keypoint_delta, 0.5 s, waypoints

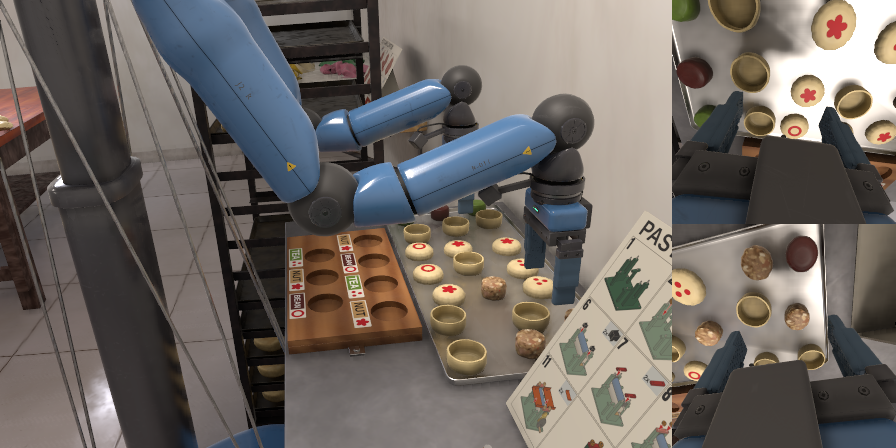R 275 425 728, 0 100 0, 6 0 -100, 94. L 217 439 1086, 0 100 0, 6 0 -100, 89. Base. Camera 544, -3 40 91, 100 7 0

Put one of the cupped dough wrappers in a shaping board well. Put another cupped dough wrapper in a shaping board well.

R496562551501500469498501529 L503547552499501524502501477 B500500500
